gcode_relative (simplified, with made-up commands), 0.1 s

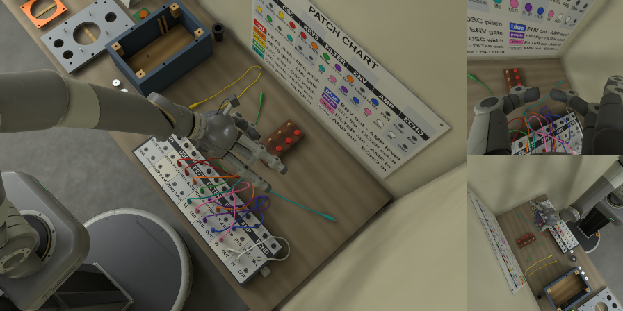R 602 -233 264, 55 -58 -61, -47 -81 35, 16, tips 0 -21 158, 30 119 162, 0 19 160, -30 124 157. Base. Camera 311 -425 1184, 23 22 -95, 66 -75 -2

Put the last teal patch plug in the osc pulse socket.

G91 G1 X2.6 Y-15.7 Z-10.1 A-1.8 B4.0 C4.6 S16.0
